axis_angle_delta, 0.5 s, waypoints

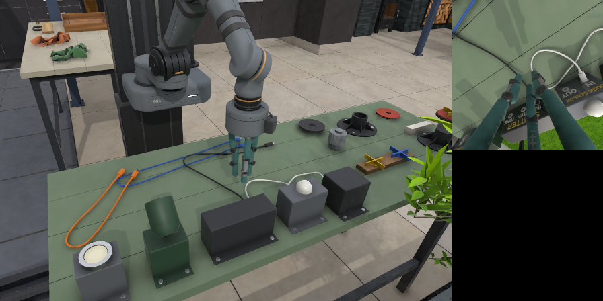R 566 92 890, 2 0 -100, -18 98 0, 27. Base. Camera 1127 -250 1391, -74 38 -55, 44 90 4

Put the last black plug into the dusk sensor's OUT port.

position: -5.6 6.6 0.0; rotation: 0.00 0.01 1.00 48.8
base: 0.0 0.0 0.0
